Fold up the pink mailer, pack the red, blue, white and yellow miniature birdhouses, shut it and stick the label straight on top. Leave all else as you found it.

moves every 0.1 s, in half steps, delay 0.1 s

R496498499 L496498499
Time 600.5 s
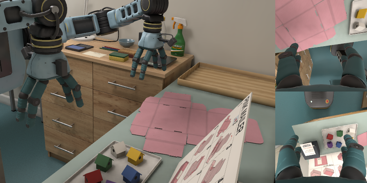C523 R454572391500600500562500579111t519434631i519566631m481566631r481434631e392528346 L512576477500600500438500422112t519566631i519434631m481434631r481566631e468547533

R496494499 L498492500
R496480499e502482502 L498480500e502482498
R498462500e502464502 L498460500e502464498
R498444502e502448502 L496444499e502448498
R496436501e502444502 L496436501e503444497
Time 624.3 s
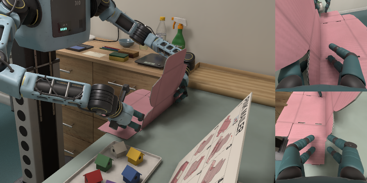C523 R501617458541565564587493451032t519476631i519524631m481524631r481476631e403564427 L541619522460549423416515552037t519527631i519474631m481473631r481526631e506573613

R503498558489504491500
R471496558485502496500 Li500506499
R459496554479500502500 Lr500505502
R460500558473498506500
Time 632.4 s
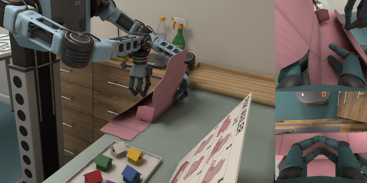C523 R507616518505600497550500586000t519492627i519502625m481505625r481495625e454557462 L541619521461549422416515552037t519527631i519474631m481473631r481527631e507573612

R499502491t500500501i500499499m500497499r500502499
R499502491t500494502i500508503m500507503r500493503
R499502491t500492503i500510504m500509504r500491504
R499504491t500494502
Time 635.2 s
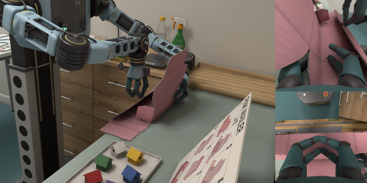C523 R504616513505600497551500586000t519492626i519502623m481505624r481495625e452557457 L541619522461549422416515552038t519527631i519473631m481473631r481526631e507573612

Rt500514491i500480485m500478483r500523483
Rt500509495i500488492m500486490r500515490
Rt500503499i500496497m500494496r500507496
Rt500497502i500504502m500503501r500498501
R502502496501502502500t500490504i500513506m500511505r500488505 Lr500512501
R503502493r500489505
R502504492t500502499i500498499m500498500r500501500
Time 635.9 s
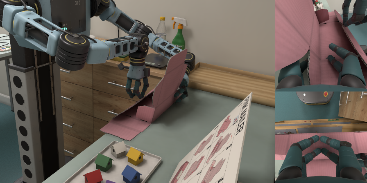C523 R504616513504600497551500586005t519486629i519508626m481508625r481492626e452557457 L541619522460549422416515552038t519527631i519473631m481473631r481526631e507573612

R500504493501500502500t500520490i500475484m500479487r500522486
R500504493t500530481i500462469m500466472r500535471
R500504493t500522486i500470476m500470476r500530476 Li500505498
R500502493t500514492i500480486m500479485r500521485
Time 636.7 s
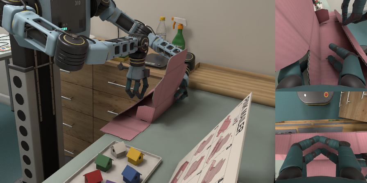C523 R504616512504600497550500586000t519491627i519502623m481506624r481494624e451557456 L541619521460549422416515552038t519527631i519473631m481473631r481526631e507573612

R497504492r500489505
R497504492t500503499i500497499m500498499r500502499
R500504493t500520490i500475484m500479486r500522486e498494494
R500504493t500530481i500462469m500466472r500535471 Lr500512502
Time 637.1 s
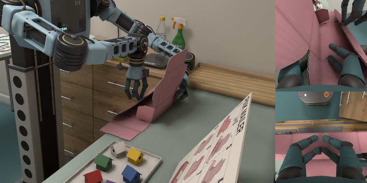C523 R503616511504600497550500586005t519487629i519509627m481509626r481490626e451557455 L541619521461549422416515552038t519527631i519473631m481473631r481526631e507573612

R500504493t500522485i500470475m500471476r500529476
R500502493t500514491i500480485m500479485r500521485
R500502493t500508496i500488493m500486492r500513492 Li500506500
R499502491t500502499i500496498m500495498r500505498
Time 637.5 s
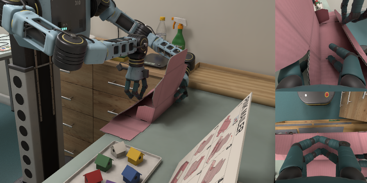C523 R503616510504600497550500586000t519492626i519501623m481505624r481495624e451557455 L541619521460549422416515552038t519527631i519473631m481473631r481527631e507573612

Rt500496502i500505503m500503502r500496502
R499502491t500491504i500513506m500511506r500489506
Ri500512505r500489505
R499502491t500503499i500497499m500498500r500502500
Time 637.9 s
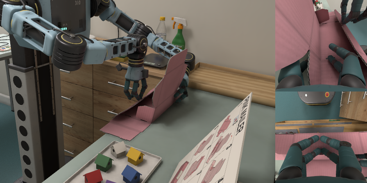C523 R502616509504600497550500586006t519486629i519508627m481508626r481492626e450557454 L541619522461549422416515552037t519527631i519473631m481473631r481527631e507573612

R500504493t500520490i500475484m500479487r500521486
R500504493t500530481i500462469m500466472r500535471
R498504494t500522485i500470475m500470475r500529475
R498502494t500515491i500480485m500478484r500521484
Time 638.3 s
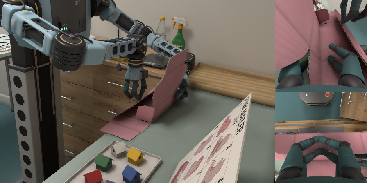C523 R502616509504600497550500586000t519492626i519501623m481505624r481495624e450557453 L541619521461549422416515552037t519527631i519474631m481473631r481527631e507573612

R489498495497502495500t500509495i500488492m500486491r500514491
R463488503488502482500t500502499i500496498m500494497r500505497
R432482507481502467500t500496502i500505503m500503502r500497502 Li500505498
R409486501480500463500t500491504i500513506m500511505r500489505
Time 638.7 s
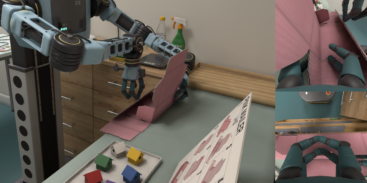C523 R499615508509599494551501586000t519491627i519502623m481505624r481494624e449556452 L541619521460549422416514552037t519527631i519474631m481473631r481527631e507573612

R401498489485500467500
R406510474494500473500t500503499i500497499m500496499r500504499 Lr500511503
R417516462506498479500t500520490i500474484m500474484r500526484 Li500505499
R432518449523494484500t500530481i500461469m500461469r500539469
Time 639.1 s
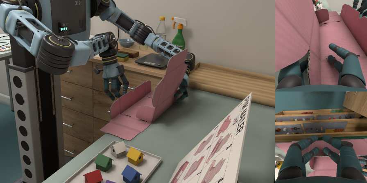C523 R484614506529595486550497586005t519487629i519509627m481510627r481489627e443556444 L541619521460549422416514552037t519527631i519473631m481473631r481527631e507573612

R445520443540488488500t500522486i500470475m500470475r500531475e360486401
R453520437548486489500t500515491i500480485m500478484r500523484
R455520436552484487500t500509496i500488492m500485491r500515491 Lr500512502
R455518436552484487500t500503499i500496498m500493497r500506497
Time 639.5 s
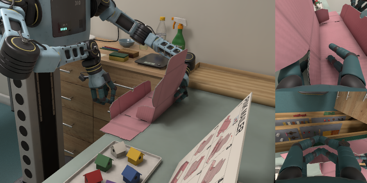C523 R475618497536593508544475586000t519492627i519501623m481505625r481495625e422555429 L541619522460549422416514552038t519527631i519473631m481473631r481526632e507572612

R461516442547486488500t500496502i500505502m500502501r500498501
R476510461532492491500t500491503i500513505m500511504r500489504
R490506478t500492503r500490504
R500502493t500503499i500497499m500496499r500504499 Lr500512501
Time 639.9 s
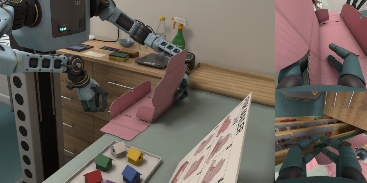C523 R469620489541586532536453581006t519486629i519508626m481510627r481490627e395550422 L541619522460549422416514552038t519527631i519473631m481473631r481526632e507573612

Rt500519491i500475485m500474485r500526485
Rt500529481i500462469m500461469r500539469
Rt500522485i500470475m500469474r500531474
Rt500515491i500480485m500477483r500523483 Li500506500
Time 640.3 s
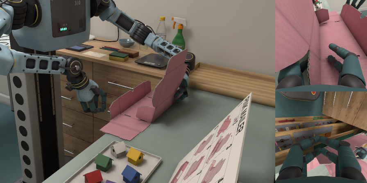C523 R469620489541585533535452580000t519492626i519501623m481504625r481495625e393550421 L541619521460549422416514552037t519527631i519473631m481473631r481527631e507573612

Rt500509496i500488493m500485490r500515490
R502500503t500502499i500496498m500493496r500507496
Rt500496502i500505503m500502501r500498501
Rt500491504i500513506m500511505r500490505 Li500505499
Ri500512505m500510504r500490504 Lr500511502
Rt500503499i500497499m500496498r500505498
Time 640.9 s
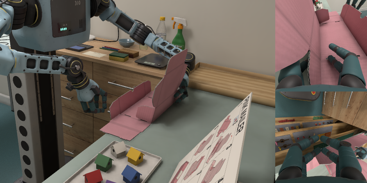C523 R469620489541585533535452580006t519486629i519508627m481510627r481490628e393550421 L541619521461549422416515552037t519527631i519474631m481473631r481527631e507573612

Rt500520489i500475483m500474483r500526483
Rt500530481i500462469m500461468r500539468
Rt500522485i500470475m500469474r500530474
Rt500516490i500478483m500475481r500524481
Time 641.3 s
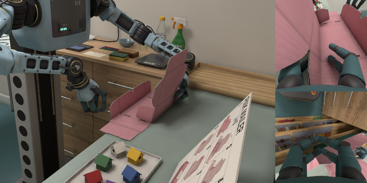C523 R469620489541585533535452580000t519491627i519501623m481505625r481495625e393550421 L541619521461549422416515552037t519527631i519474631m481473631r481527631e507573612

Rt500510495i500486491m500483489r500517489
Rt500504498i500494497m500491495r500509495
Rt500498501i500502501m500499500r500501500
Rt500492504i500511505m500509504r500491504
Rt500491503i500512505m500511504r500490504 Li500504498
Rt500499500i500502501m500501500r500499500
Rt500516492i500480488m500479487r500521487
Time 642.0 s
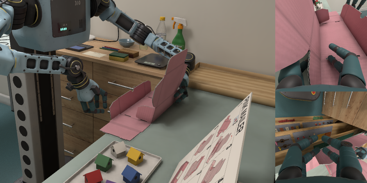C523 R469620489541585533535452580010t519484630i519510627m481513628r481488628e393550421 L541619521461549422416515552037t519527631i519474631m481473631r481527631e507573612

Rt500528483i500464472m500463471r500536471 Lr500510503
Rt500525484i500467474m500467473r500533473
Rt500517490i500478484m500475482r500525482
Rt500511494i500486491m500483489r500517489
Rt500505498i500494497m500491495r500509495 Li500505499r500511502
Rt500499501i500502501m500499500r500501500 Li500505500
Rt500493503i500511505m500509504r500491504
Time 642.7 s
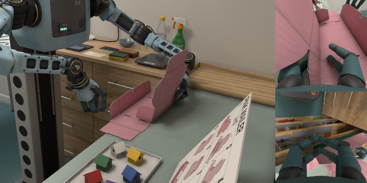C523 R469620489541585533535452580000t519491626i519501623m481505624r481495625e393550421 L541619522460549422416514552038t519527631i519473631m481473631r481526631e507572612

Rt500492504i500512506m500510505r500490505
Rt500497501i500505502m500503501r500497501
Rt500514493i500482489m500481489r500519489 Li500506499r500512502
Rt500527483i500465472m500464472r500536472
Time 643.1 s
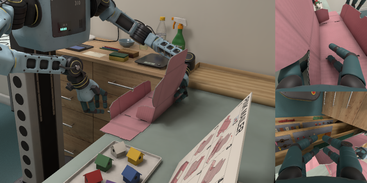C523 R469620489541585533535452580010t519484630i519511628m481513628r481487628e393550421 L541619522460549422416514552038t519527631i519473631m481473631r481526631e507573612

Rt500526483i500466472m500466472r500535472
Rt500516491i500478484m500475482r500525482
Rt500510495i500486491m500483489r500518489
Rt500504498i500494497m500491495r500509495
Rt500498501i500502501m500499500r500501500
Rt500492504i500511505m500509504r500492504 Li500506499
Rt500492504i500512506m500510505r500490505 Lr500512501
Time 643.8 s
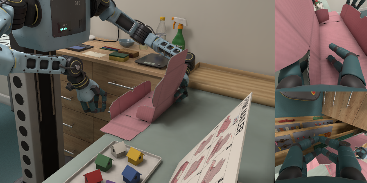C523 R469620489541585533535452580000t519491627i519502623m481506625r481494625e393550421 L541619522460549422416514552038t519527631i519473631m481473631r481526631e507573612

Rt500498501i500504502m500503501r500497501
Rt500515492i500481489m500481488r500519488
Rt500528483i500464473m500464472r500536472
Rt500526484i500466473m500465472r500535472
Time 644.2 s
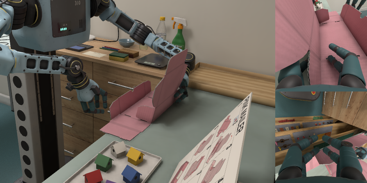C523 R469620489541585533535452580002t519488628i519507626m481509626r481491627e393550421 L541619521460549422416514552037t519527631i519473631m481473631r481527631e507573612

Rt500517490i500477483m500475482r500525482 Lr500511502
Rt500511494i500485490m500483489r500518489
Rt500505498i500493496m500491495r500510495
Rt500499501i500502501m500499500r500501500
Rt500493504i500511505m500509505r500492504
Rt500492503i500512505m500510504r500490504
Rt500497501i500505503m500505502r500496502
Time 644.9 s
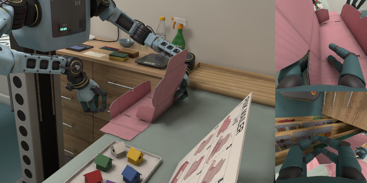C523 R469620489541585533535452580000t519489628i519504625m481507626r481493626e393550421 L541619521461549422416515552037t519527631i519474631m481473631r481527631e507573612

Rt500513493i500482490m500482489r500518489
Rt500526484i500465474m500465474r500535474
Rt500526483i500465471m500464471r500536471
Rt500518490i500476482m500474481r500526481 Lr500511503
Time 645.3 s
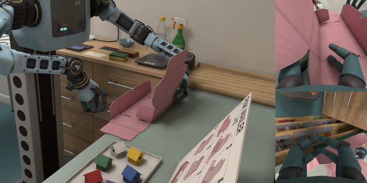C523 R469620489541585533535452580000t519492626i519502624m481505624r481495625e393550421 L541619521461549422416515552037t519527631i519474631m481473631r481527631e507573612

Rt500511494i500484489m500482488r500518488
Rt500505498i500492495m500490494r500510494
Rt500499501i500500501m500498500r500502500 Lr500511502
Rt500493504i500509505m500508504r500493504
Rt500492504i500512505m500510505r500490505
Ri500510504
Rt500510495i500487493m500486493r500514493
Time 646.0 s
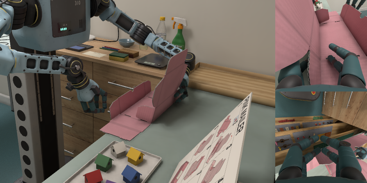C523 R469620489541585533535452580005t519486630i519508627m481510627r481490628e393550421 L541619522460549422416514552037t519527631i519473631m481473631r481527631e507573612

Rt500524486i500468478m500467477r500533477
Rt500529481i500462469m500462468r500539468
Rt500518488i500475479m500473478r500528477
Rt500512493i500483487m500480486r500520485
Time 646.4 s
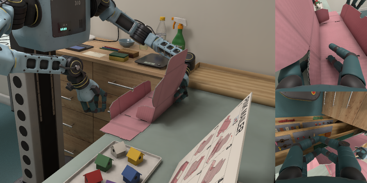C523 R469620489541585533535452580000t519491626i519501624m481505625r481494625e393550421 L541619522460549422416514552037t519527631i519473631m481473631r481527631e507573612

Rt500506497i500491494m500488493r500512492
Rt500500501i500499499m500497498r500503498
Rt500494503i500508504m500506503r500494503
Rt500491503i500512505m500511504r500490504
Rt500493503
Rt500509496i500488494m500488494r500513493
Rt500524486i500469478m500468478r500533477
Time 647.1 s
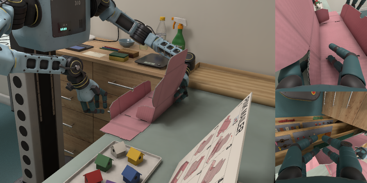C523 R469620489541585533535452580011t519484630i519511628m481513628r481487629e393550421 L541619522460549422416514552037t519527631i519473631m481473631r481527631e507573612

Rt500529481i500463469m500462469r500539468 Lr500511501
Rt500520487i500473477m500470476r500529476 Li500505498
Rt500514492i500481486m500478484r500522484
Rt500508496i500489493m500485491r500515491
Rt500502499i500497498m500493496r500506496 L497520502
Rt500496502i500505503m500502501r500497501
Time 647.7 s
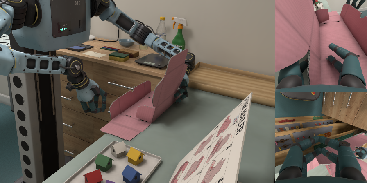C523 R469620489541585533535452580000t519491626i519502623m481505625r481495625e393550421 L541619521460549422416514552038t519527631i519473630m481473631r481527631e507573612

Rt500491504i500513506m500511504r500489504
Rr500490504 Li500506499
Rt500503499i500497499m500496498r500505498
Rt500519490i500475484m500474484r500526484 Li500506500r500510502
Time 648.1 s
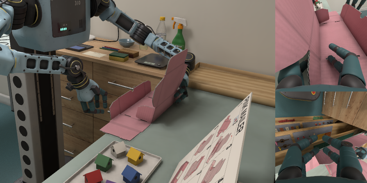C523 R469620489541585533535452580012t519483630i519512628m481513628r481486628e393550421 L541619521460549422416514552038t519527631i519473630m481473631r481527631e507573612

Rt500530481i500462469m500461469r500539469
Rt500522486i500470476m500470476r500530476 Lr500510503
Rt500514492i500480486m500478484r500523484
Rt500508496i500488493m500485491r500515491
Rt500502499i500496498m500494497r500507496
Rt500496502i500505502m500503501r500498501
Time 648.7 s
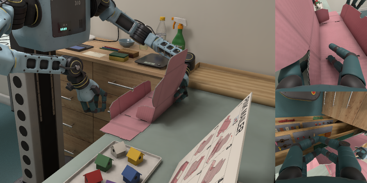C523 R469620489541585533535452580000t519491626i519502623m481505624r481495625e393550421 L541619522460549422416514552038t519527631i519473631m481473631r481526631e507573612

Rt500491504i500513506m500511505r500490505
Ri500512505
Rt500503499i500497499m500495498r500504498
Rt500520490i500474484m500474484r500526484
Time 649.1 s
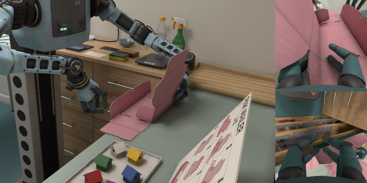C523 R469620489541585533535452580012t519483630i519512628m481513629r481487629e393550421 L541619522460549422416514552038t519527631i519473631m481473631r481526631e507573612

Rt500530481i500462469m500461468r500539468 Lr500511502
Rt500522486i500470476m500470475r500531475
Rt500515491i500480485m500477483r500523483
Rt500509495i500488492m500485490r500515490
Rt500502499i500496498m500493497r500507496
R508496516486502504500t500496502i500505502m500502501r500498501
R518492538467506508500t500491505i500513506m500511505r500490505
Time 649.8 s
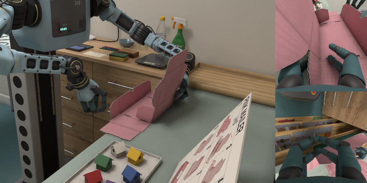C523 R469620489541585533535452580000t519491626i519502623m481505625r481494625e393550421 L541619522460549422416514552038t519527631i519473631m481473631r481527631e507573612

R529486558450512512500t500492503r500490504 Li500506498
R534484566440516511500t500503499i500497499m500496498r500505498
R538482568438516512500t500520489i500475484m500474483r500526483
R540482574442514510500t500530481i500461468m500461468r500539468e694526614
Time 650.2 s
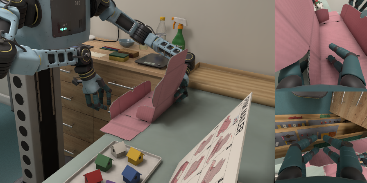C523 R472619496537592512541473587011t519484630i519511628m481513628r481487629e413555425 L541619522460549422416514552037t519527631i519473631m481473631r481527631e507573612

R543484579455510508500t500522486i500470476m500470475r500530475e661516619
R548488583t500514492i500480486m500477484r500523484e620512612 Lr500511501
R549492585t500509496i500488493m500485491r500515491e585510595
R551494584498502501500t500502499i500496498m500493497r500507496
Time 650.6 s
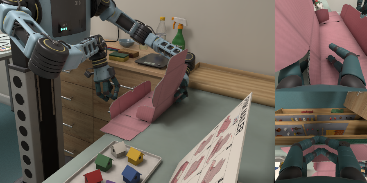C523 R479616507532593484548499588000t519492626i519501623m481505624r481495625e441559443 L541619521460549422416514552037t519527631i519474631m481473631r481527631e507572612

R551494584t500496502i500504502m500502501r500498501
R553496583t500491504i500512506m500511505r500489505 Li500505499r500510502
R560492568502498503500i500512505m500510504r500490504
R572488546504498507500t500503499i500497499m500496498r500505498
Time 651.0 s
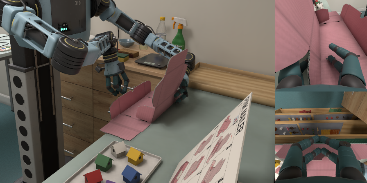C523 R488616521531593482549501587001t519488628i519505625m481508626r481492626e451560458 L541619521460549422416514552037t519527631i519474631m481473631r481527631e507573612

R583486512511498517500t500520489i500475483m500474483r500527483
R587490483518500527500t500530481i500462468m500461468r500539468
R585500465522500533500t500522486i500471476m500469475r500530475 Li500505499
R577512461524500537500t500514491i500480485m500477484r500523483 Li500505500r500510503
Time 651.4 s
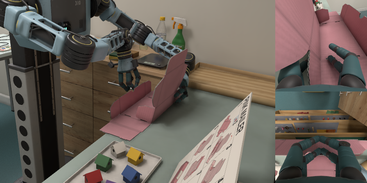C523 R500614526522596486548501588000t519492626i519502623m481505624r481495625e455559465 L541619521460549422416514552037t519527631i519473631m481473631r481527631e507573612

R555516468519500528500t500508496i500488493m500485491r500515491
R530512480t500502499i500496498m500493497r500507496
R511506488t500496502i500505503m500502501r500498501
R503504491t500491504i500513506m500511505r500489505
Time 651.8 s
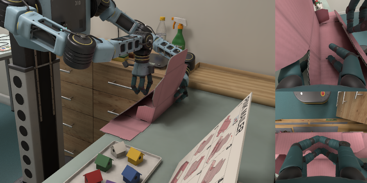C523 R509615521505600497548500588000t519491627i519502623m481505625r481495625e455559466 L541619522460549422416514552038t519527631i519473631m481473631r481526631e507573612

R502504492i500512505 Li500506499
R502504492t500503499i500497498m500499499r500501499
R502506492t500520490i500474484m500481487r500518487
R502506492t500530481i500462469m500468472r500531473
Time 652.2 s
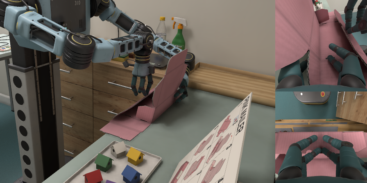C523 R509615521505600498548500588010t519484630i519511628m481508626r481493626e455559466 L541619522461549422416515552038t519527631i519473632m481473631r481526631e507573612

R502504492t500522485i500471476m500471475r500529475 Li500507498r500512501
Rt500515491i500480486m500479485r500520485
R500502493t500509496i500488493m500487492r500512492
Rt500503499i500496498m500495497r500504498
